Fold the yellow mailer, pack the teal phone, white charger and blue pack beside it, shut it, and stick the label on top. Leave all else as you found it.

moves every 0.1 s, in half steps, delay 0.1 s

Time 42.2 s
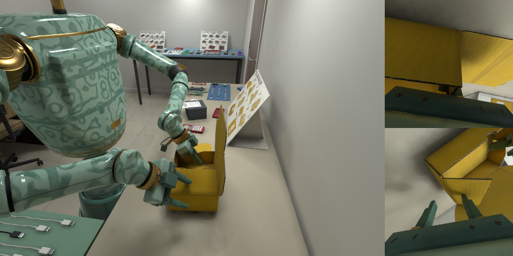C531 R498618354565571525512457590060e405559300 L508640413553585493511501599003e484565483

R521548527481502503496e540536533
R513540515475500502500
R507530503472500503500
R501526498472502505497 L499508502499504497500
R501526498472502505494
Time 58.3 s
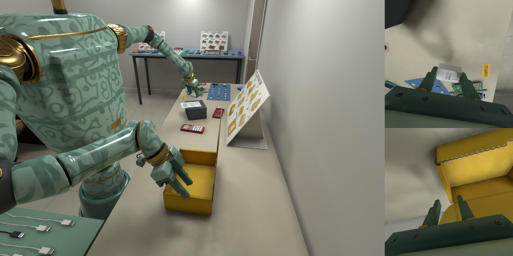C531 R498617356555583491516500599040e419563308 L502629576524593528424500566053e434531562

hold
R494476480 L500470465500506500500
R488460458 L501442430500514500500
R486478443 L498432416500516500500
R489506436 L497436413500516500500e474496508
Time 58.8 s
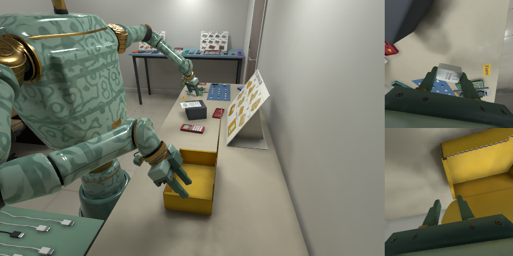C531 R497613352555583491516500599040e416559304 L503623569526593527428500569053e431529563

R486522434 L500448408500516500500
R480526443 L498460403500516500500
R485518465 L493474398499516502500
L491484393499516502500
L493490394499516502500
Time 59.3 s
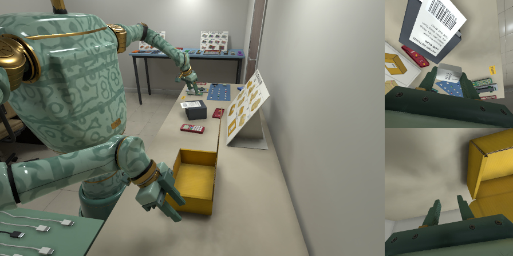C531 R493617337555583492516499599040e406556299 L502610543530593523439500579053e429528564

L492490396498516499500
L490490395498516499500
L491490393500516500500
L491492393499514502500
L492492396499514502500
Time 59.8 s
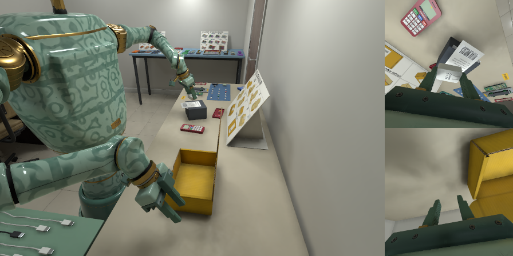C531 R493617337555583491516500599040e406556299 L499608514533593518452500588053e443532560

L492490396500516500500e581512456
L490490395500516500500e585508448
L490488395500516500500e583514438
L490490395500516500500e580516431
L490490395500516500500e578514419
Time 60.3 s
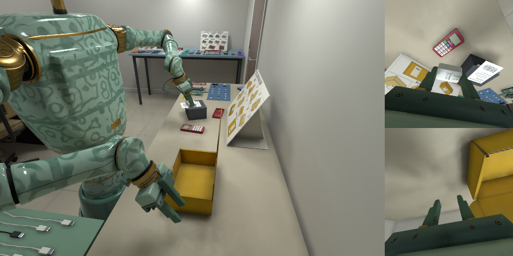C531 R493617337555583491516500599040e406556299 L497605485534593513465500594053e465536547

L492490396500516500500e574508415
L492490396497516501500e563506408
L492490396497516501500e555502406
L495494395500516500500
L499500394500516500500
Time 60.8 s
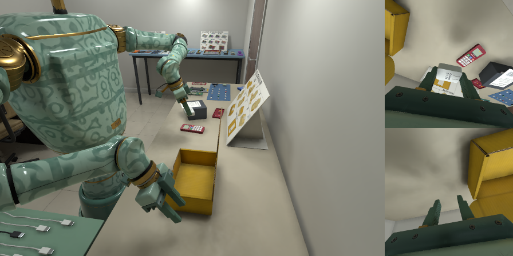C531 R493617337555583491516500599040e406556299 L495603456535593508479500598053e484538522

L509508397498516499500
L516514397498516499500
L521520400498516499500
L523522401498516499500
L525524401498516499500
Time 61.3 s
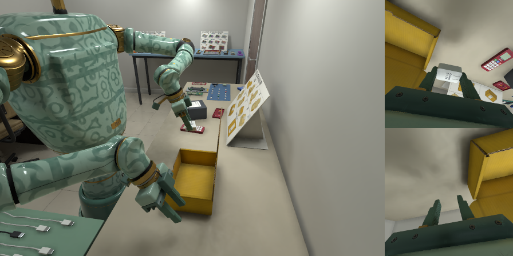C531 R493617337555583491516500599040e406556299 L498606427536593503494499600053e492542495

L525524401498518499500
L525524401498518499500
L525524401496516498500
L525524401496516498500
L523520410498516499500
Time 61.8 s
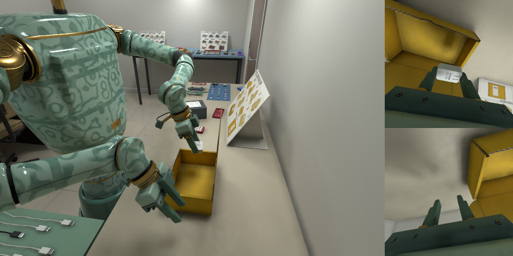C531 R493617337555583491516500599040e406556299 L505613400536593497509499600053e489549472

L516512446498510499500
L507504484
hold
hold
hold
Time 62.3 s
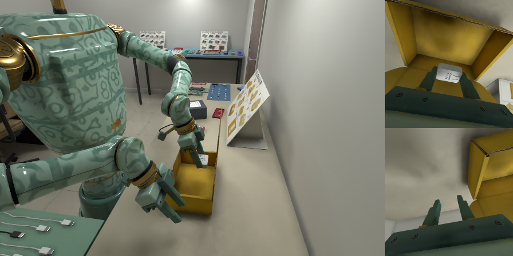C531 R493617337555583491516500599040e406556299 L508616387536593494516501599053e486552461

hold
hold
hold
R497498501
hold
hold
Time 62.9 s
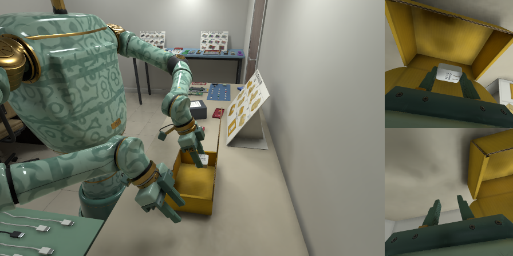C531 R493617337555583491516500599040e406556299 L508616387536593494516501599053e486552462

hold
L515530496500502500500
L529562489
L524568491
L515560496
L512548499499502497500
